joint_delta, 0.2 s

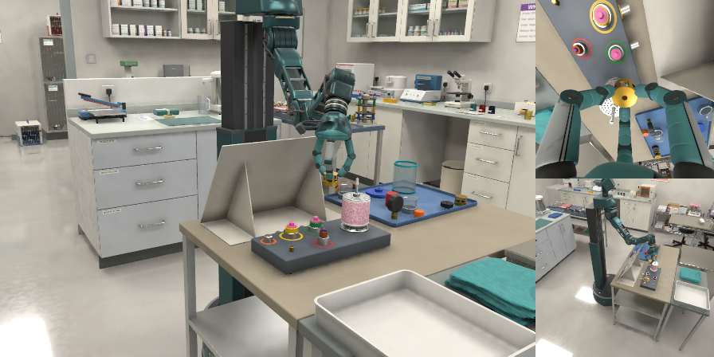R joints 22 44 79 -21 -89 -152, 583 -244 194, -1 0 -100, -55 83 1, 32, tips 0 -25 152, 21 12 152, -20 12 152. Torso joints 750. Base. Camera 1429 -1157 508, -75 61 -26, 63 78 1

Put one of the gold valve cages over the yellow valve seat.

R553537431506538502485t500507497i491492496m510494496
